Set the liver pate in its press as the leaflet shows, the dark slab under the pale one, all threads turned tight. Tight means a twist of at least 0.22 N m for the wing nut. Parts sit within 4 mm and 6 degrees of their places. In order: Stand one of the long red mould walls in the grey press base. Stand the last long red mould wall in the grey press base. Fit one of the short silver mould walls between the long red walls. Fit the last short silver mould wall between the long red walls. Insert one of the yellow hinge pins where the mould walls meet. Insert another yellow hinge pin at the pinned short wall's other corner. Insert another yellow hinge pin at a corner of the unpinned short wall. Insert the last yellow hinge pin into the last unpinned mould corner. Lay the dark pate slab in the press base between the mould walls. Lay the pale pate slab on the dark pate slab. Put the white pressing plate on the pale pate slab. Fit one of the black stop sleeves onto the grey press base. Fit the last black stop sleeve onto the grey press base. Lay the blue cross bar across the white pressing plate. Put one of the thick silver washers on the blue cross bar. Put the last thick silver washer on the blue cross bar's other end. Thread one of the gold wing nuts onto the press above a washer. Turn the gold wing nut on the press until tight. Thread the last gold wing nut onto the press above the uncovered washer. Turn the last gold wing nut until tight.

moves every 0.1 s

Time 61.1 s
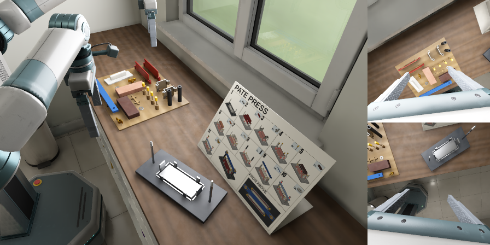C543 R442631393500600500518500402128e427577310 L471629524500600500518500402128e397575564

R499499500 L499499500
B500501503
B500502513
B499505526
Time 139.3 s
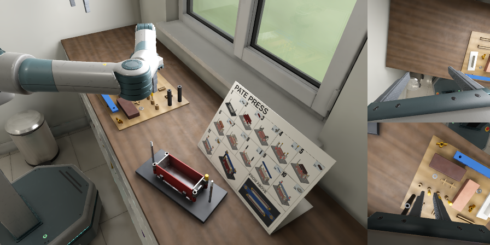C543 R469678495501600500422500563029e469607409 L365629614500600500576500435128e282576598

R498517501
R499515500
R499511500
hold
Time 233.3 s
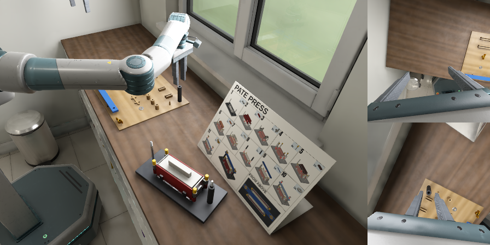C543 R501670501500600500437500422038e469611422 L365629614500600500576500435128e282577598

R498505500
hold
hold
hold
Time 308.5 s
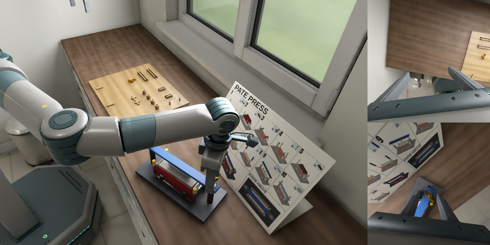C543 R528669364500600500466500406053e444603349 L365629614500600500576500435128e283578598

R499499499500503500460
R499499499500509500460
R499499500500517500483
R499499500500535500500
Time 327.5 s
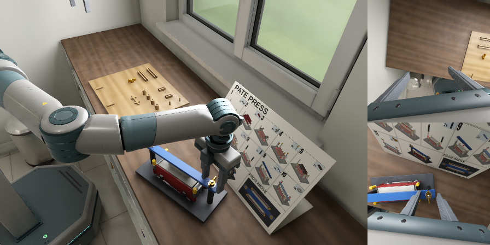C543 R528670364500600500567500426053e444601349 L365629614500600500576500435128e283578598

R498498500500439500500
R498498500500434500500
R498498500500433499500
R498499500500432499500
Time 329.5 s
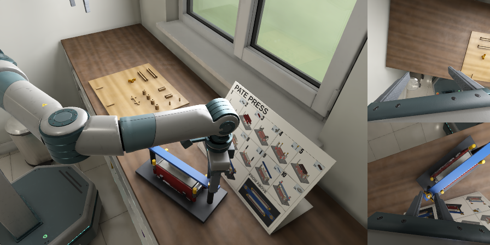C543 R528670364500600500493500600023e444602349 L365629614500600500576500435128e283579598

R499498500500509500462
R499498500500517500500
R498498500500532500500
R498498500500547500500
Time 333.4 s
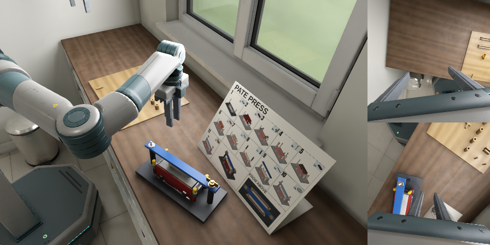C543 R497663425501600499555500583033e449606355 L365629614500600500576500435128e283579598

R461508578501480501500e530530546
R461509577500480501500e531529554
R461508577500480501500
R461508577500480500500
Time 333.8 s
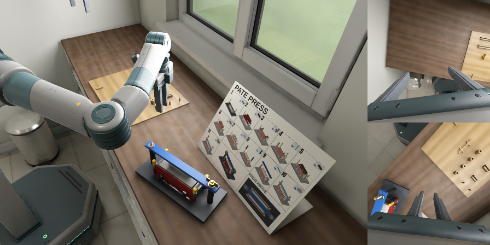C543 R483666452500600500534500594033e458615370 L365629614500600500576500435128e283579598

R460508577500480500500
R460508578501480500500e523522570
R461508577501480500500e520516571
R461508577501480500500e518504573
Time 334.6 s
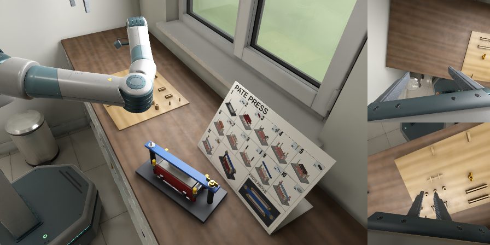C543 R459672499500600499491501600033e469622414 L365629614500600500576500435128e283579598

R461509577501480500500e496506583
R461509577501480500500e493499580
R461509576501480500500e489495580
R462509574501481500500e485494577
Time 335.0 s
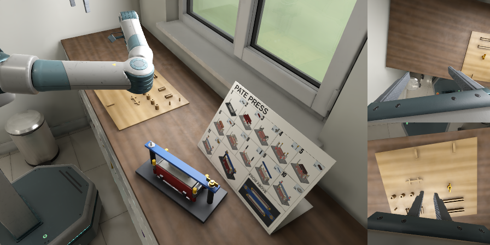C543 R447675523500600499470501595033e467622438 L365629614500600500576500435128e283579598

R466514567501483500500
R471520556501485499500
R480527538501490499500
R488531521501494500500
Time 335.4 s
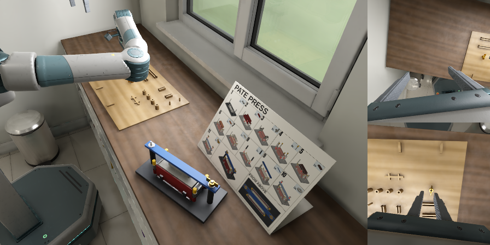C543 R438682539500600499456501590033e461622457 L365629614500600500576500435128e283578598

R495528509
R498521502501499500500
R499512500
hold
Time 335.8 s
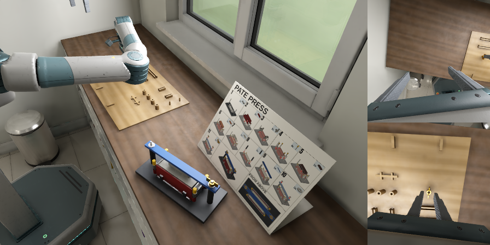C543 R437688541500600499455500589033e460627459 L365629614500600500576500435128e283579598

hold
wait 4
R500499499
R501499498
hold
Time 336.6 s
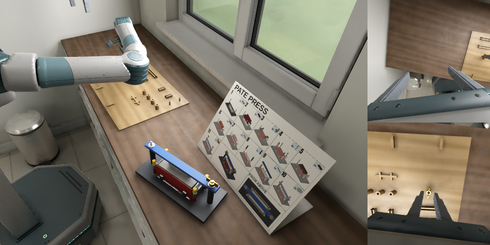C543 R437689541500600500455500589033e460627459 L365629614500600500576500435128e283579598

hold
hold
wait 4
R499505499
R498512499500499500500
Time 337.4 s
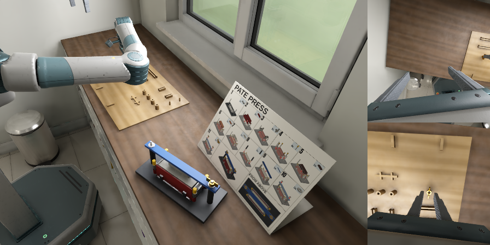C543 R438689541500600500455500589033e460627459 L365629614500600500576500435128e283579598

R498518499
R499520500
R499517500
R499513499
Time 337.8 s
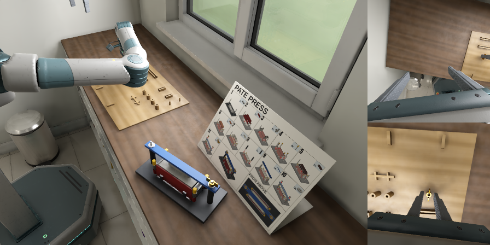C543 R437695541500600500454500589033e459630459 L365629614500600500576500435128e283579598

R499507499
hold
hold
hold
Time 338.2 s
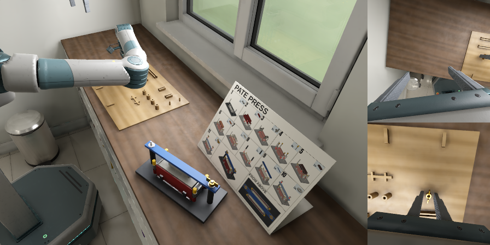C543 R437697541500600500454500589033e459631459 L365629614500600500576500435128e283579598

R500499499500500500467
hold
hold
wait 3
R499491499
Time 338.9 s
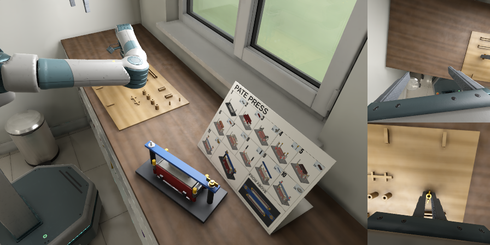C543 R437697541500600500454500589017e459631459 L365629614500600500576500435128e283579598

R500481497500499500500
R503467487500494500500
R507457473500487500500
R512459453500478500500
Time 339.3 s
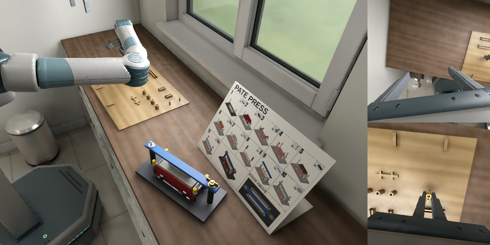C543 R438691539500600500451500587017e461627456 L365629614500600500576500435128e283579598

R517466436500471500500
R520475425500466500500
R521479420499464501500
R522480419499463501500
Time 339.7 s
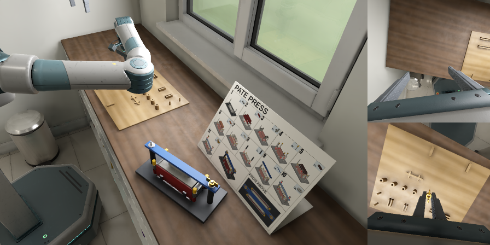C543 R444680518501600501424500565017e467622436 L365629614500600500576500435128e283579598

R521480419499463501500
R521480419499462500500
R521480419499462500500
R521480419499462500500
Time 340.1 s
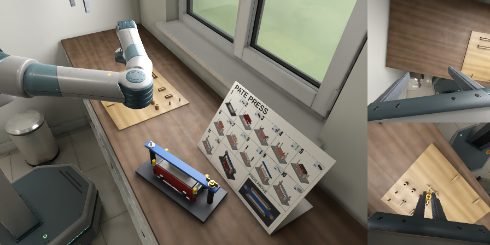C543 R452674494501600501405500531017e469617411 L365629614500600500576500435128e283579598

R521480419499463500500
R521480420499463500500
R521480420500463500500
R521480420500462500500
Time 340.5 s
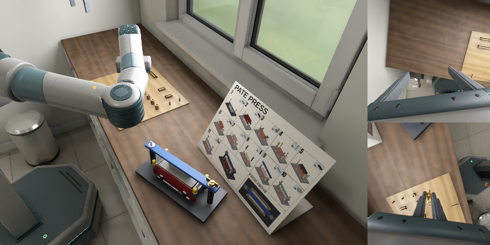C543 R459668469501600501400501492017e464613385 L365629614500600500576500435128e283579598

R521480420500462500500
R520479420499462500500
R520479420499462500500
R520480420499462500500
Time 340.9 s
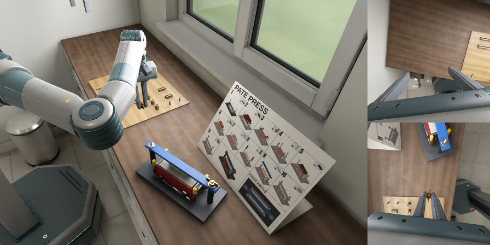C543 R467662445500600501412501453017e453607361 L365629614500600500576500435128e283579598

R521480420499463500500
R520480421500463499500e456489450
R520481423500464499500e457493456
R517489430500466499500
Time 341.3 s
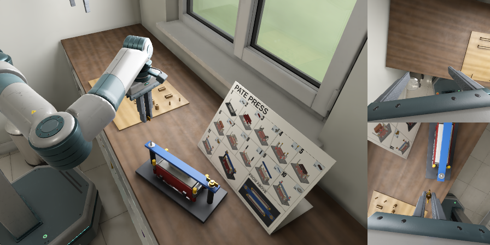C543 R474657421500600501436501423017e439603343 L365629614500600500576500435128e283579598

R515500439499471500500
R510513457499480500500
R505522475499488500500
R502523489
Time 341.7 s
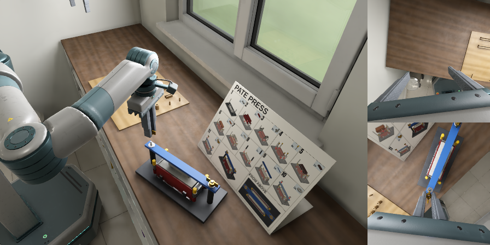C543 R479659405500600501457501409017e430602335 L365629614500600500576500435128e283579598

R500519496
hold
hold
hold
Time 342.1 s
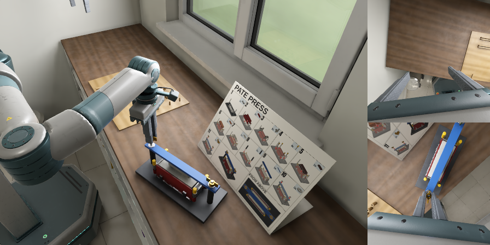C543 R479664404500600501459500409017e429601335 L365629614500600500576500435128e283579598

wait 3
R498499501
hold
R497499501
hold
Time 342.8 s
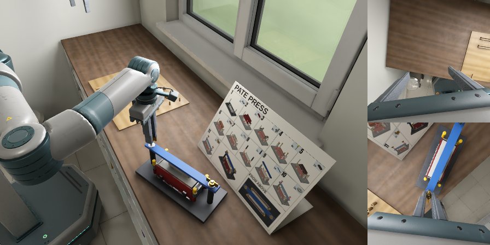C543 R479664404500600501459500409017e429601335 L365629614500600500576500435128e283579598

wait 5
R499499500
R499501500
R499503500
R498505500
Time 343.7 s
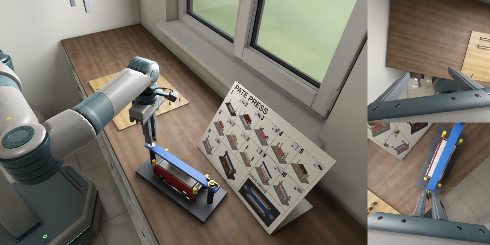C543 R479664404500600501459500409017e429601335 L365629614500600500576500435128e283579598

R498506500
R498507500
R499507500
R499507500
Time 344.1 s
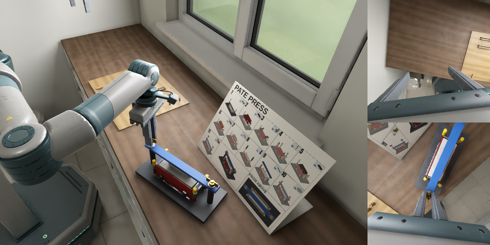C543 R478667404500600501459500409017e429601334 L365629614500600500576500435128e283579598

R499507500
R499506500
R499505500
hold
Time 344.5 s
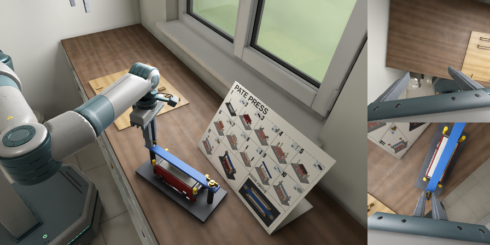C543 R478669404500600500459500409017e429601335 L365629614500600500576500435128e283579598

R499499500
hold
hold
hold
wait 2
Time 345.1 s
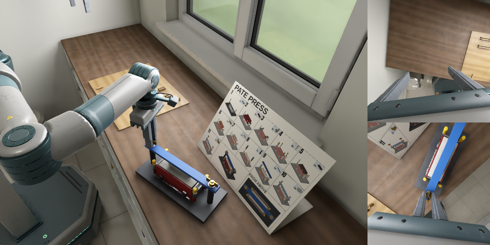C543 R478669404500600500459500409017e429601335 L365629614500600500576500435128e283579598

R499500500500505499500
R499501500500514499500
R499501500500533499500
R499501500500552500500
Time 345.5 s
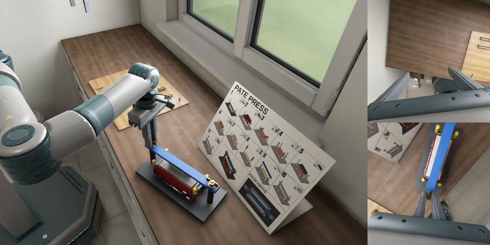C543 R478669404500600500443500418017e429601334 L365629614500600500576500435128e283579598

R499501500501566500500e501500501
R499501500501573500500
R499501500501576500500
R499501500500577500500e501501500
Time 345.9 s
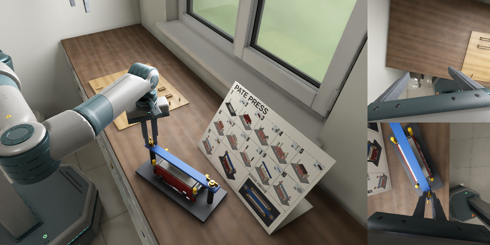C543 R478669404500600501402500479017e429600334 L365629614500600500576500435128e283579598

R499501501500577500500
R499501501500577500500
R499501501501577500500
R499501500501577500500e501502501
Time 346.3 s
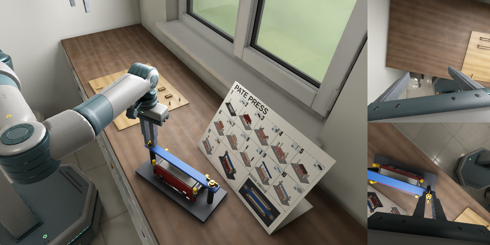C543 R478669404501600500417500556017e429600334 L365629614500600500576500435128e283578598

R499501500501577501500
R499501500501577501500
R499501500501577501500
R499501500500578500500
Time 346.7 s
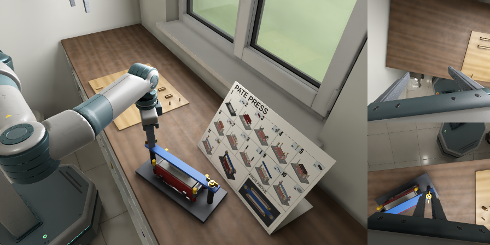C543 R478669404500600501474499596017e429600334 L365629614500600500576500435128e283579598

R499501500500578501500e502501501
R499501500500578501500
R499501500500577501500
R499500500500577500500
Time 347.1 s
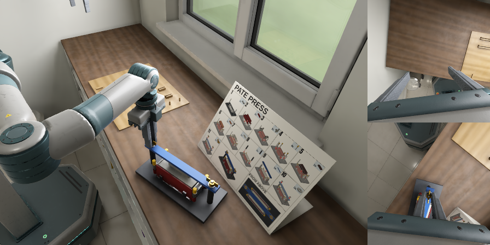C543 R478669404500600501560499580017e429600334 L365629614500600500576500435128e283579598

R499500500500577500500e503500503
R499500500500577500500
R499500500501577501500
R499500500501574501500
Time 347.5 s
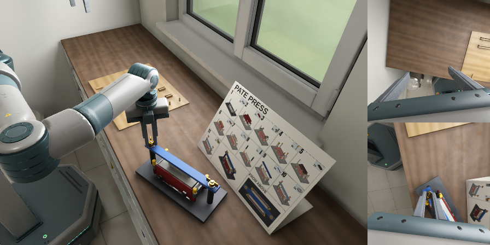C543 R478669404501600500598499521017e429599334 L365629614500600500576500435128e283579598

R499500500500555500500e502502501
R499500500500533500500
hold
hold
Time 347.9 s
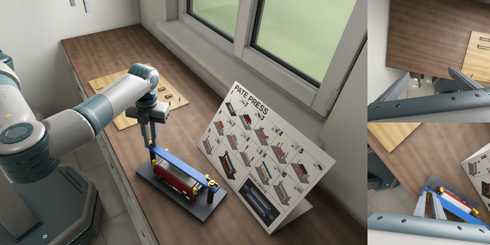C543 R478669404500600501597500474017e429599334 L365629614500600500576500435128e283579598

hold
hold
R499500500500492500536
R499500500500481500500
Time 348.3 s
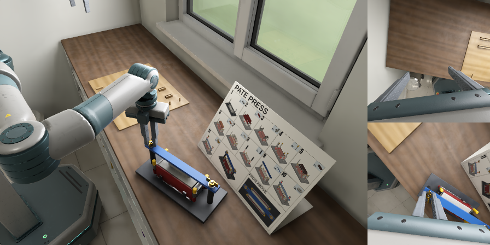C543 R478669404500600501597500474019e429599334 L365629614500600500576500435128e283579598

R499500500500462500500
R499499500500446500500
R499499500500433499500
R499499500500427499500e502504501
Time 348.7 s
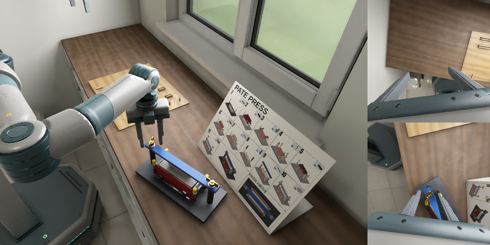C543 R479669404500600501595500531053e429599334 L365629614500600500576500435128e283579598

R499499500500425499500
R499499500500424499500
R498499500500424499500
R498498500500424499500
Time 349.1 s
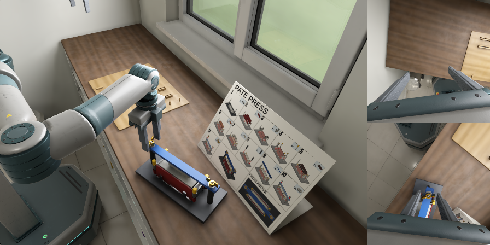C543 R479670404500600501543499590053e429600334 L365629614500600500576500435128e283579598

R498498500500424499500e502501502
R499498500500424499500
R499499500500424499500
R499499500500424499500e502505501
